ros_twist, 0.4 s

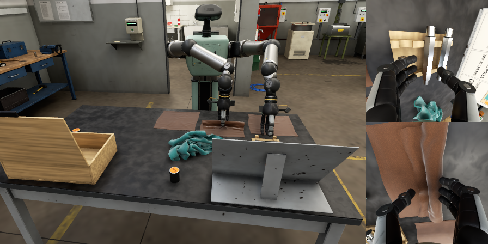R 607 92 40, -1 0 -100, -99 12 1, 50, tips 0 -35 145, 23 34 147, 0 33 146, -23 33 147. L 805 294 78, 44 -5 -89, 89 -9 45, 42, tips 0 31 145, 23 -29 147, 0 -29 147, -23 -29 146. Base. Camera 1820 -47 666, -88 -7 -46, -6 100 -3

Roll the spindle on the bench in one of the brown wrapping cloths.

right_twist: {linear: {x: 0.017, y: -0.003, z: -0.001}, angular: {x: 0.00, y: 0.00, z: 0.00}}
right_gripper: {position: 0.049}
right_thumb: {thumb_x: 0.000, thumb_y: 0.000, thumb_z: 0.000}
right_index: {index_x: 0.000, index_y: -0.003, index_z: -0.001}
right_middle: {middle_x: 0.000, middle_y: 0.000, middle_z: 0.003}
right_ring: {ring_x: 0.000, ring_y: 0.000, ring_z: 0.000}
left_twist: {linear: {x: 0.000, y: 0.000, z: 0.000}, angular: {x: 0.00, y: 0.00, z: 0.00}}
left_gripper: {position: 0.042}
left_thumb: {thumb_x: 0.000, thumb_y: 0.000, thumb_z: 0.000}
left_index: {index_x: 0.000, index_y: 0.000, index_z: 0.000}
left_middle: {middle_x: 0.000, middle_y: 0.000, middle_z: 0.000}
left_ring: {ring_x: 0.000, ring_y: 0.000, ring_z: 0.000}
cmd_vel: {linear: {x: 0.000, y: 0.000}, angular: {z: 0.000}}
